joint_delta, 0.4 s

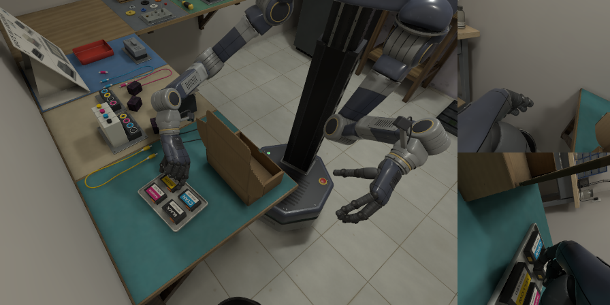R joints 41 51 -57 66 71 -57 -90, 655 -211 859, 57 -9 -82, 16 99 0, 48, tips 15 4 124, 15 90 126, 6 44 74, -10 40 66, -21 39 60. L joints -17 26 54 116 30 -97 16, 500 233 993, 33 -71 -62, -90 -43 0, 96, tips 15 12 123, 21 -106 124, 4 -106 125, -13 -107 122, -28 -104 102. Torso joints 563. Base. Camera 930 191 1562, -52 -35 -78, -57 82 1

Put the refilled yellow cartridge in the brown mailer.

R493488500486498515485499t500500500i500500500m500500500r499500500l500500501 B500500500
